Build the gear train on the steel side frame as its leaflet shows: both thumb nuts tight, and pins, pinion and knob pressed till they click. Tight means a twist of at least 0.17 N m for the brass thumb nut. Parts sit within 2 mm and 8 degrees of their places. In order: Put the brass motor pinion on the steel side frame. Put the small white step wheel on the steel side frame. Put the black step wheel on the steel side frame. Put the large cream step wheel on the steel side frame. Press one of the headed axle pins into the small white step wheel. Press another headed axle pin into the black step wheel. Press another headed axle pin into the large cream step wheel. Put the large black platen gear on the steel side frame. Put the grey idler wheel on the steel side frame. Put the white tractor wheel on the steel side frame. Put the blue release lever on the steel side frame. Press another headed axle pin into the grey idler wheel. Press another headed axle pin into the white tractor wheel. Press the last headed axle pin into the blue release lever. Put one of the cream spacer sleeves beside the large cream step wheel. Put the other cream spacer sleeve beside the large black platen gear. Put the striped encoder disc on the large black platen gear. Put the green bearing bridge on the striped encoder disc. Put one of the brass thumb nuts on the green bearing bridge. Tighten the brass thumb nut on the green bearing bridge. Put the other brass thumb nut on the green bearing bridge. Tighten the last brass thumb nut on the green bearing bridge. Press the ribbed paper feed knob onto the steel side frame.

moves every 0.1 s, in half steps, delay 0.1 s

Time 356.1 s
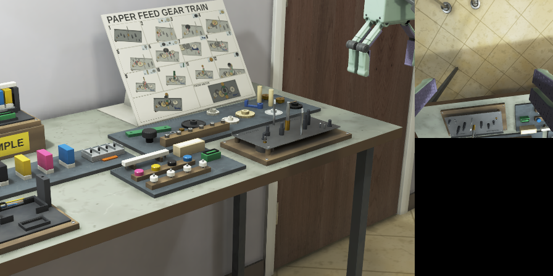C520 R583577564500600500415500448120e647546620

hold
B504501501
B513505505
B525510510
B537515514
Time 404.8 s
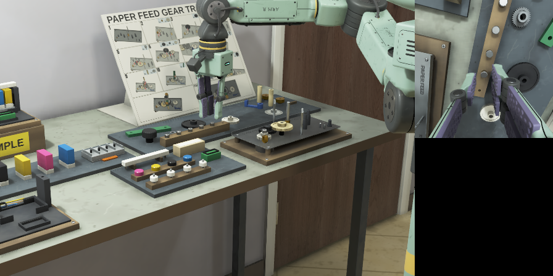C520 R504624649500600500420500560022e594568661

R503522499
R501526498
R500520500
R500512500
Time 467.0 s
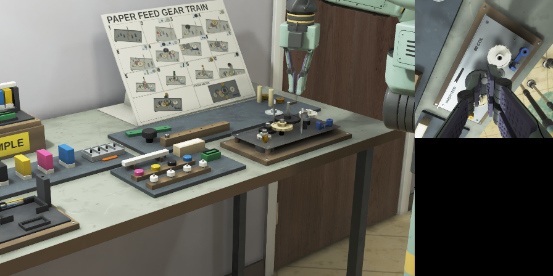C520 R556609649499600500594501465008e644570653

R524524505
R510526503
R504520501
hold
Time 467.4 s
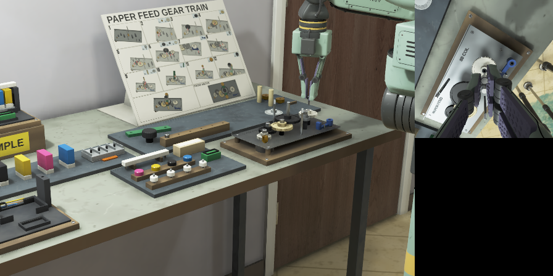C520 R562613651500600500594500465008e651572649

hold
hold
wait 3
R498502499
R498506499
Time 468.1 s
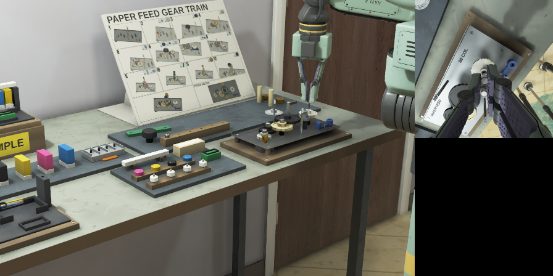C520 R563614651500600500594500465008e651572649

R500508500
R500508500
R500508500
R500510500
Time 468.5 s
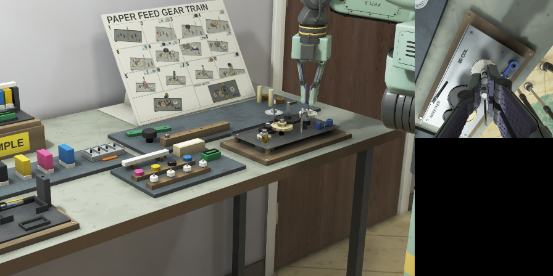C520 R562616651500600500594500465008e651573650

hold
hold
hold
R500510500
R500520500
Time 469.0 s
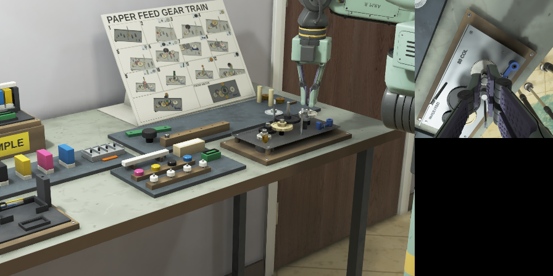C520 R562617651500600500594500465008e651573650

R500524500
R500524500
R500522500
hold
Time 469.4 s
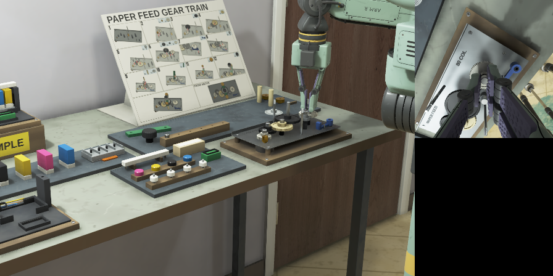C520 R562620651500600500594500465008e651574650

R500514500500500500500
hold
hold
R500506500
R500498500
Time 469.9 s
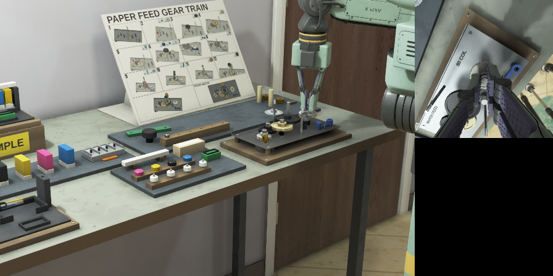C520 R562620651500600500594500465008e652574650

R500496500
hold
hold
R500496500500500500514
hold
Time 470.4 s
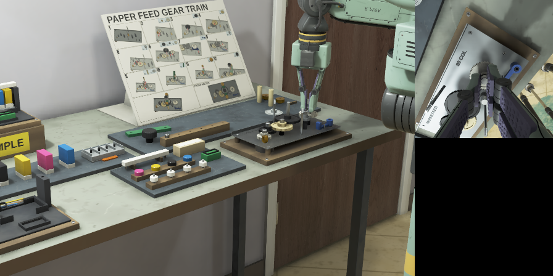C520 R562620651500600500594500465008e652574650

hold
hold
hold
hold
R498490499
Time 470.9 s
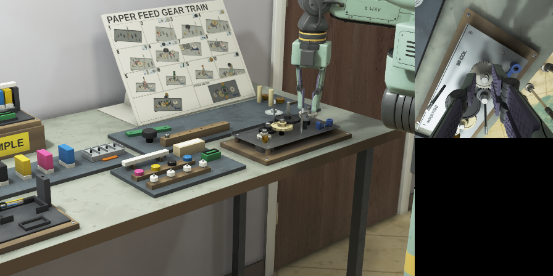C520 R562619651500600500594500465022e651574650

R494472498500498500500
R473456492500490500500
R442450484500480500500
R419464479500472500500
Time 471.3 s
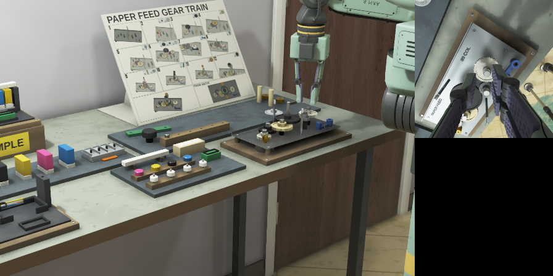C520 R560614650500600500595500468022e649571650

R403486474500468500500e400486540
R400502471500466500500
R398510471500466500500
R398514472499466502500
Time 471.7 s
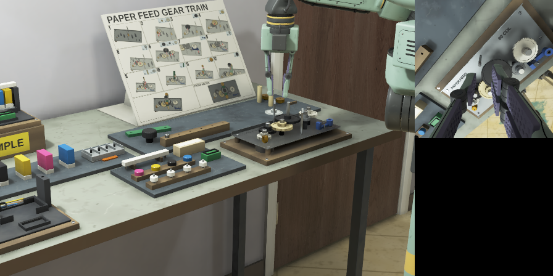C520 R543609645500600500599500487022e627567658

R396516472499464502500
R399514473501464503500
R398514472501464503500
R398514472501466503500e394516497
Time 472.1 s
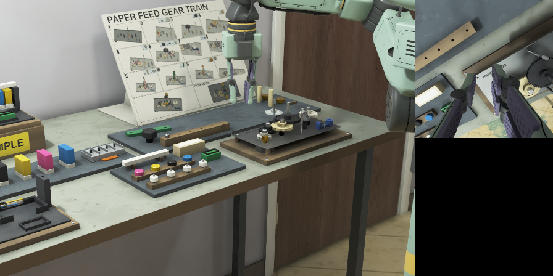C520 R518612638501600500599499517022e604567661

R398516472499466502500
R398516472499466502500
R399516473501466503500
R409522476501468503500
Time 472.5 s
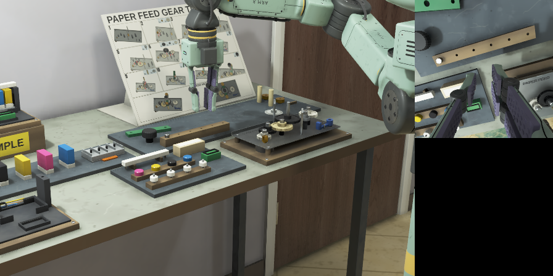C520 R496615632501600499591500542022e580570659

R423530478501472503500
R446534485501482503500
R473534494501492503500
R489526501499496502500
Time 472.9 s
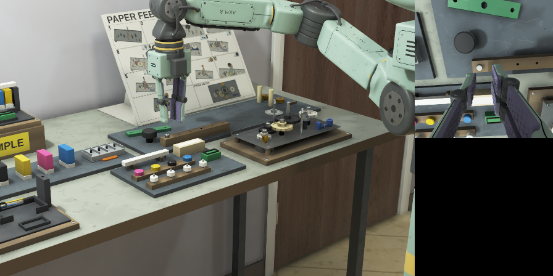C520 R480620627501600500581499558022e564573654

R497512501
hold
hold
hold
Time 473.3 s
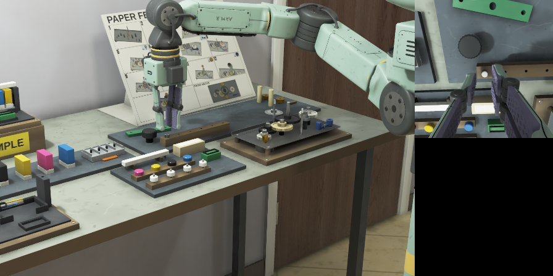C520 R478624627500600500580500560022e563575654

R500512500
R500524500
R500526500
R500520500
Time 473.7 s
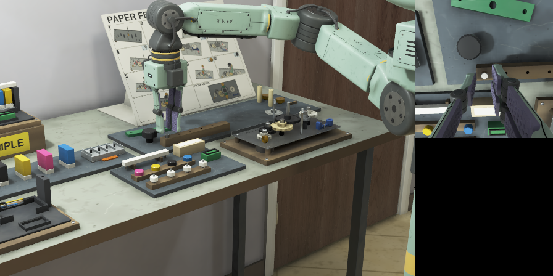C520 R478627627500600500580500560022e564576654

R500512500
hold
hold
R500500500500500500478
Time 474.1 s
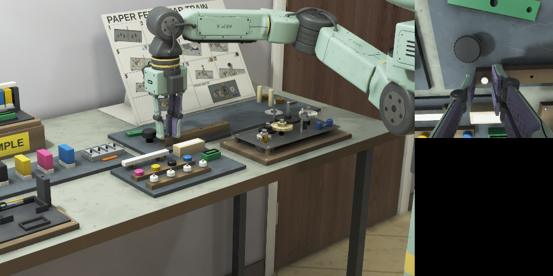C520 R478629627500600500580500560022e564577654

hold
hold
hold
hold
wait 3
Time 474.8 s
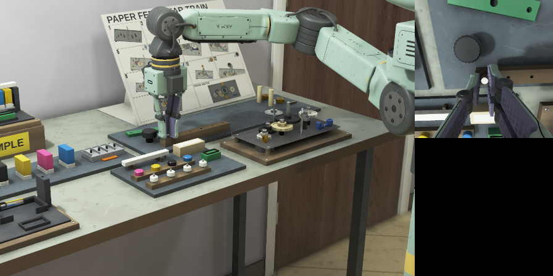C520 R478629627500600500580500560010e564577654

hold
hold
R500496500
R500476500
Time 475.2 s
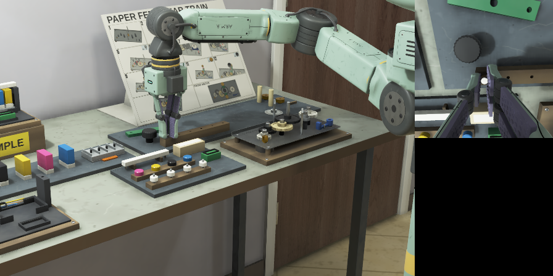C520 R478629627500600500580500560008e564577654

R504452501
R522428505500496500500
R543416509500492500500
R571424516500486500500e558472516
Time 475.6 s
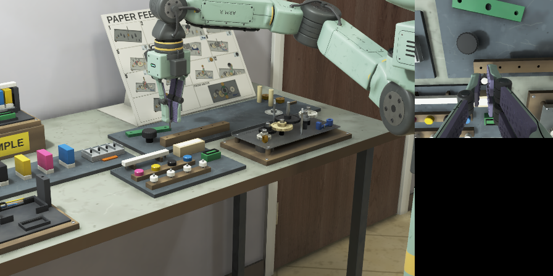C520 R481618628500600500579500562008e565573654

R590442520501482498500e576484524
R602462521499482497500
R608474523499480497500
R610482524499478497500
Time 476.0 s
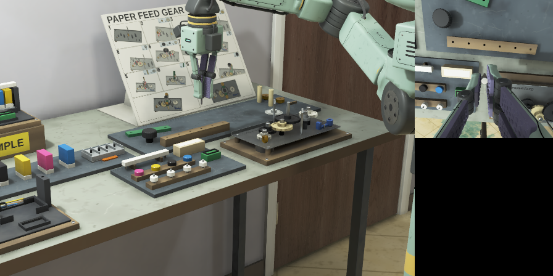C520 R498607631499600500571500570008e581568658

R608486523499478497500e605494512
R610486524499480497500e615486502
R611486522499480497500
R612486524499478497500e614500489
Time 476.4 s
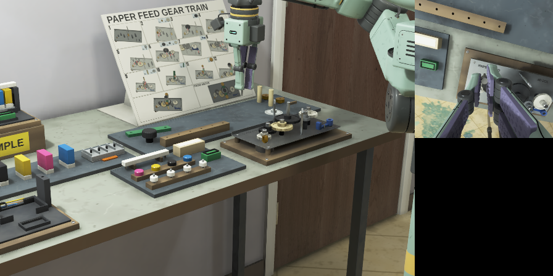C520 R524603637499600500558500581008e605567661

R610488524499478497500e615496479
R612486524501478498500e619488466
R608486523500480500500e616492458
R610488524498480499500e615492446
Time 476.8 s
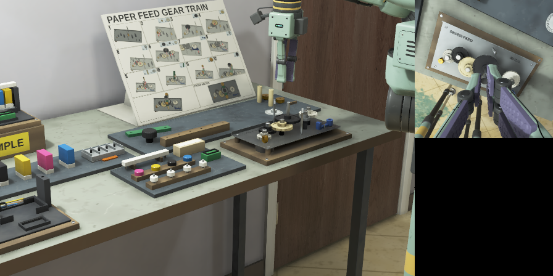C520 R548600642499600501544500590008e630566657

R609496521499480497500e611494438
R598524520499480497500e602512442
R579556516499484497500e583522448
R553582512499490497500e563522459
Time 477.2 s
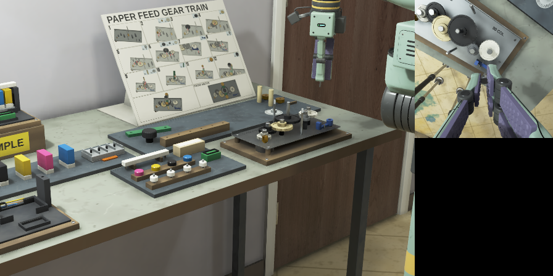C520 R568600646499600500532500595008e654567645

R525584506500496500500e540528479
R508566502
R502546501
R500520500
